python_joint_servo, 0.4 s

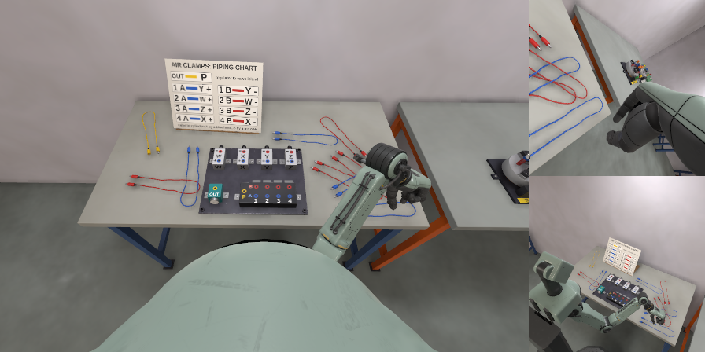R joints 38 19 110 -30 -97 8, 449 -422 160, -27 -15 -95, 43 -90 2, 10, tips 20 36 148, 21 77 150, 8 53 90, -13 49 80. Torso joints 713. Base. Head 0 56. Camera 101 0 822, 56 0 -83, 0 -100 0
arm.servo_j([0.666, 0.337, 1.912, -0.525, -1.694, 0.144])
arm.gripper.move(0.010)
arm.move_thumb(0.020, 0.036, 0.148)
arm.move_index(0.021, 0.077, 0.150)
arm.move_middle(0.008, 0.053, 0.090)
arm.move_ring(-0.013, 0.049, 0.080)
torso.move(0.713)
base.move(0.000, 0.000, 0.000)
head.move(0.001, 0.977)

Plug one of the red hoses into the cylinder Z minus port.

arm.servo_j([0.660, 0.341, 1.900, -0.530, -1.691, 0.149])
arm.move_thumb(0.019, 0.036, 0.148)
base.move(0.011, 0.000, -0.001)
